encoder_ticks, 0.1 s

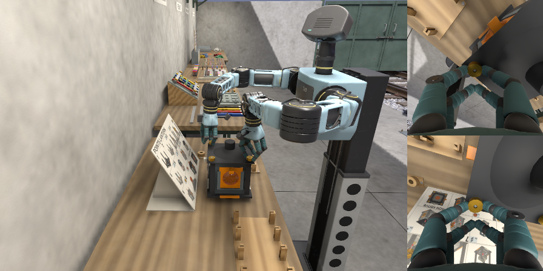R joints 91 16 -92 84 -92 86 143, 502 -10 196, 7 2 -100, -26 97 0, 18, tips 18 -16 130, 19 18 131, -19 6 126, -19 -6 126. L joints 100 50 -100 133 97 -81 -143, 324 121 197, -6 -6 -100, 71 -70 0, 18, tips 18 16 131, 19 -18 131, -19 -6 127, -19 6 127. Torso joints 739. Base. Camera 491 1059 676, 2 -92 -39, -100 -3 0
3085,2232,1002,3003,997,3025,3676,18,18,-16,130,19,18,131,-19,6,126,-19,-6,126,3182,2621,910,3563,3148,1126,422,18,18,16,131,19,-18,131,-19,-6,127,-19,6,127,739,0,0,2048

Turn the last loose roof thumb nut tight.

3088,2232,997,3005,991,3039,3910,3,18,-2,125,19,-4,122,-19,-3,121,-19,3,122,3181,2619,912,3562,3158,1107,194,3,18,3,126,19,1,123,-19,2,123,-19,-2,123,738,0,0,2048
